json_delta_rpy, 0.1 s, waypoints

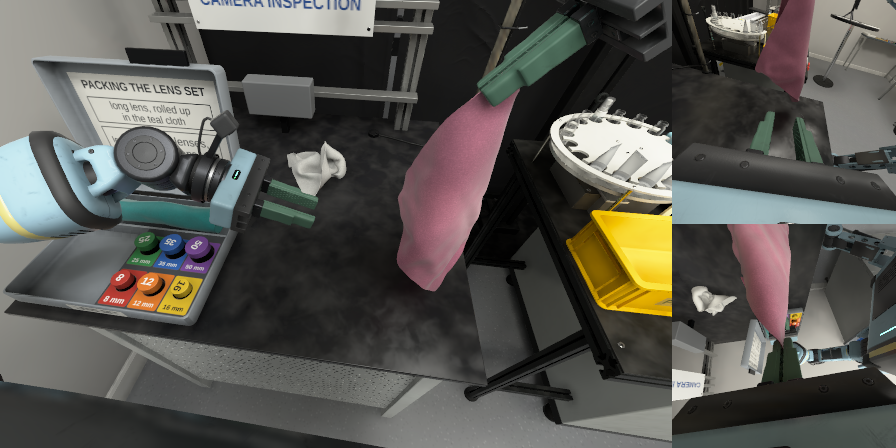R 490 -101 346, -11 65 -75, -99 -17 0, 2. L 477 92 160, 5 -93 -37, -100 -5 -1, 27. Base. Head 8 50. Camera 205 11 463, 64 9 -77, 14 -99 0

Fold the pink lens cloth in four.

{"right": {"position": {"x": -8.5, "y": 2.8, "z": 0.0}, "rotation": {"roll": -0.5, "pitch": 0.0, "yaw": 5.6}, "grip": 0.00}, "left": {"position": {"x": 4.5, "y": -3.4, "z": 2.0}, "rotation": {"roll": 0.0, "pitch": 0.0, "yaw": -1.1}}, "base": {"forward": 0.0, "left": 0.2, "turn_left": 0.0}, "head": {"pan": -0.6, "tilt": 0.0}}
